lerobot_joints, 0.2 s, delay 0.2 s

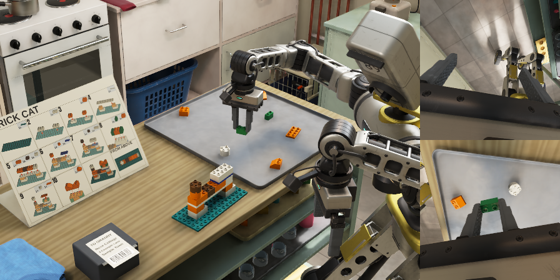R joints 91 66 -76 112 -84 104 -12, 393 -295 134, -1 0 -100, 86 -51 0, 30. L joints 5 121 18 106 127 -101 23, 319 377 283, 0 0 -100, 0 -100 0, 110. Torso joints 309. Base. Camera 631 1316 1081, -7 -85 -52, -100 9 0
{"right_j1.pos": 91.2, "right_j2.pos": 65.6, "right_j3.pos": -75.7, "right_j4.pos": 111.9, "right_j5.pos": -83.5, "right_j6.pos": 104.5, "right_j7.pos": -12.2, "right_grip.pos": 27, "left_j1.pos": 4.9, "left_j2.pos": 121.1, "left_j3.pos": 18.5, "left_j4.pos": 105.7, "left_j5.pos": 127.0, "left_j6.pos": -101.4, "left_j7.pos": 23.4, "left_grip.pos": 100, "t1.pos": 308.9, "forward.pos": 0.0, "left.pos": 0.0, "turn_left.pos": 0.0}

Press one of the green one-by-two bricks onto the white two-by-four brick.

{"right_j1.pos": 95.3, "right_j2.pos": 46.3, "right_j3.pos": -79.2, "right_j4.pos": 101.2, "right_j5.pos": -83.2, "right_j6.pos": 103.8, "right_j7.pos": 3.0, "right_grip.pos": 0, "left_j1.pos": 4.9, "left_j2.pos": 120.9, "left_j3.pos": 18.4, "left_j4.pos": 105.8, "left_j5.pos": 126.9, "left_j6.pos": -101.4, "left_j7.pos": 23.4, "left_grip.pos": 100, "t1.pos": 309.3, "forward.pos": 0.1, "left.pos": 0.1, "turn_left.pos": 0.0}
